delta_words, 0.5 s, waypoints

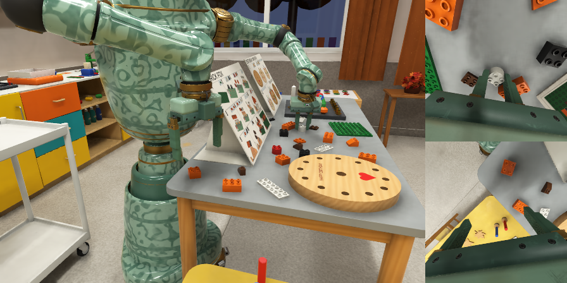R -37 245 613, 0 100 0, 74 0 67, 110. L 357 350 1095, 3 98 21, -99 0 15, 30. Base. Camera 1110, -1 35 94, 100 1 0

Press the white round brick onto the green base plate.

R right 0 L right 2 up 13 near 1 tipaway 0 close 10 B500500500
